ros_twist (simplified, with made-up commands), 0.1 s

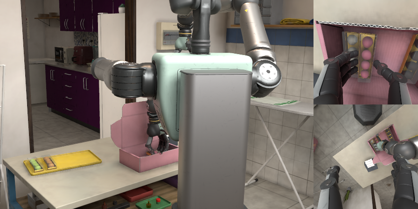R 538 -75 1303, 0 0 -100, 0 100 0, 126, tips 0 -75 145, 23 74 147, 0 74 147, -23 74 147. L 548 47 898, 4 -9 -100, -48 87 -10, 35, tips 0 27 145, 23 -26 146, 0 -26 146, -23 -26 146. Base. Camera -1096 357 1484, 96 -18 -21, -18 -98 1

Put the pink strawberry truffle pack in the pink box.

right_twist: {linear: {x: 0.000, y: 0.000, z: 0.000}, angular: {x: 0.00, y: 0.00, z: 0.00}}
right_gripper: {position: 0.126}
right_thumb: {thumb_x: 0.000, thumb_y: 0.000, thumb_z: 0.000}
right_index: {index_x: 0.000, index_y: 0.000, index_z: 0.000}
right_middle: {middle_x: 0.000, middle_y: 0.000, middle_z: 0.000}
right_ring: {ring_x: 0.000, ring_y: 0.000, ring_z: 0.000}
left_twist: {linear: {x: -0.008, y: 0.017, z: -0.012}, angular: {x: -0.41, y: -0.22, z: 0.00}}
left_gripper: {position: 0.021}
left_thumb: {thumb_x: 0.000, thumb_y: 0.000, thumb_z: 0.000}
left_index: {index_x: 0.000, index_y: 0.000, index_z: 0.000}
left_middle: {middle_x: 0.000, middle_y: 0.000, middle_z: 0.000}
left_ring: {ring_x: 0.000, ring_y: 0.000, ring_z: 0.000}
cmd_vel: {linear: {x: 0.000, y: 0.000}, angular: {z: 0.00}}
